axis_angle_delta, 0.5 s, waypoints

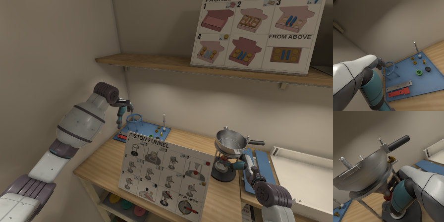R 643 -264 98, 56 69 -47, 77 -63 0, 39, tips 21 28 153, 30 88 155, 5 88 154. L 780 332 230, 0 6 -100, -100 3 0, 119, tips 22 30 142, 30 -146 143, 5 -146 144. Base. Camera 138 10 696, 85 9 -52, 10 -99 0

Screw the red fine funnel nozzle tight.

right position: -0.1 0.0 -0.2; rotation: -0.09 0.65 0.76 0.2; gripper: 2.9; thumb: 0.0 0.6 0.0; index: 0.0 -0.5 0.0; middle: 0.1 -0.5 0.0
left position: 0.0 -0.1 -0.2; rotation: 0.28 0.96 -0.05 0.2; thumb: -0.1 0.0 0.0; index: 0.0 0.0 0.0; middle: 0.0 0.0 0.0
base: 0.0 0.0 0.0
